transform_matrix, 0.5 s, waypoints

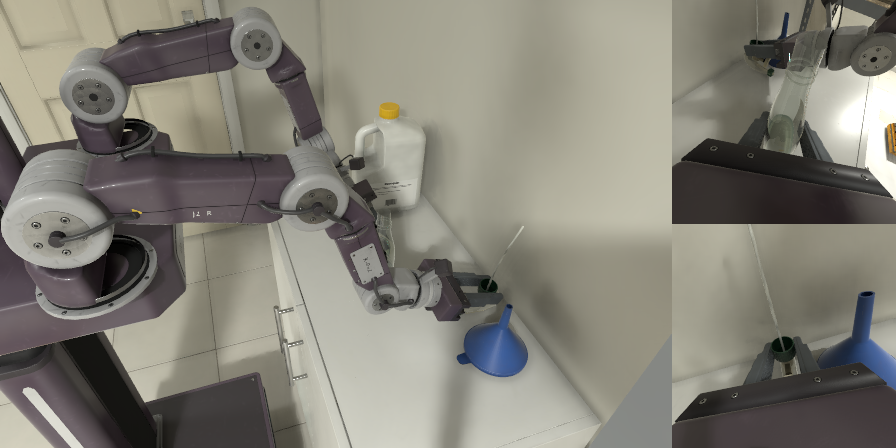R 692 -181 858, 93 3 -36, -1 -100 -10, 34. L 516 -20 875, 28 -72 -64, -93 -36 -1, 50. Camera 247 -672 1529, 21 74 -64, 96 -29 -3
right matrix: 0.363 -0.007 0.932 0.692 -0.095 -0.995 0.029 -0.181 0.927 -0.099 -0.362 0.858; gripper: 0.034
left matrix: 0.225 -0.934 0.279 0.516 -0.598 -0.358 -0.717 -0.020 0.770 -0.005 -0.638 0.875; gripper: 0.050

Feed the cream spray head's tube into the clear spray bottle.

right matrix: 0.368 -0.007 0.930 0.690 -0.097 -0.995 0.031 -0.181 0.925 -0.101 -0.367 0.866; gripper: 0.024
left matrix: 0.224 -0.936 0.272 0.516 -0.598 -0.352 -0.720 -0.021 0.769 -0.001 -0.639 0.873; gripper: 0.039
